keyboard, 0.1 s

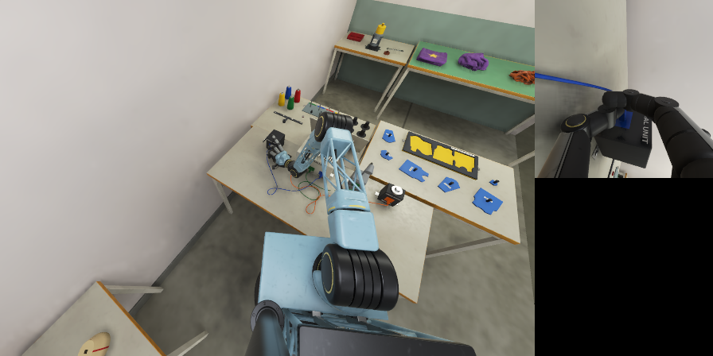R 23 1000 849, -62 25 74, -14 -97 20, 28, tips 0 -11 173, 30 -19 147, 0 41 172, -30 126 155. Base. Camera 1063, 0 85 53, 100 0 0

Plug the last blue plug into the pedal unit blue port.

> a4 r17 s9 k1 e1 l1 x1 middle 0 -1 1
